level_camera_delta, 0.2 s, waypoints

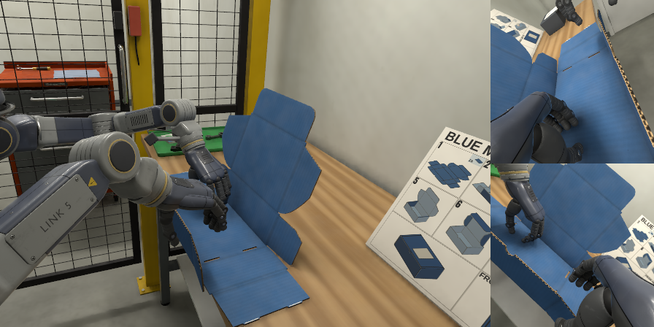R -76 377 544, 10 98 15, 76 -18 63, 58, tips 15 10 124, 21 83 125, 4 84 125, -12 84 122, -28 86 109. L -75 454 767, 1 100 0, -74 1 68, 27, tips 13 -27 123, 21 -68 125, 4 -70 125, -13 -72 122, -27 -74 109. Base. Camera 1321, 2 40 91, 100 -6 0

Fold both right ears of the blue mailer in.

R514492468501512505504t500498500i500501500m500502500r500501500l500501500 L498514501501500501504t502503501i500497501m500500500r500501500l500501500 B500500500
